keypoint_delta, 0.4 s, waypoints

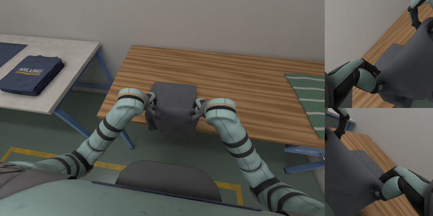R 139 483 292, -7 100 4, 4 -4 100, 2, tips 15 33 103, 18 49 105, 3 48 105. L -43 483 319, 8 100 2, -25 4 -97, 6, tips 13 -29 104, 19 -47 106, 2 -47 105. Base. Head 8 55. Camera 1472, 0 84 55, 100 0 0

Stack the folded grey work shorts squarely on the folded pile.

R501501504501499504500500495t502527486i498479490m501490495 L500501504501501504498501494t504469484i498523488m502511494 B573500500
